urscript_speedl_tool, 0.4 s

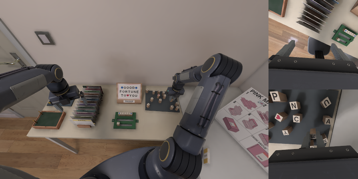R 294 715 509, 0 100 0, 100 0 8, 16. L -314 500 311, 0 100 0, 94 0 34, 110. Base. Camera 776, 0 76 65, 100 0 0

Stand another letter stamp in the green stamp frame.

speedl(in_tool([-0.035, -0.091, -0.095, 0.00, 0.00, 0.48]), a=5) # right
rq_move(255) # right
speedl(in_tool([0.000, 0.000, 0.000, 0.00, 0.00, 0.00]), a=5) # left
rq_move(0) # left
set_base([0.000, 0.000, 0.000])
